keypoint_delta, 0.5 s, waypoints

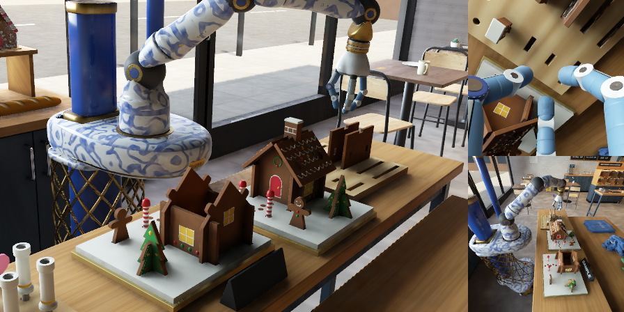R 321 356 1472, -8 100 5, 82 9 -56, 30, tips 0 -23 147, 20 11 147, -20 12 147. Base. Camera 573, 2 33 94, 100 -6 0

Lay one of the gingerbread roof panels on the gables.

R576560595507500506500499497i500500500m500500500 B500500500
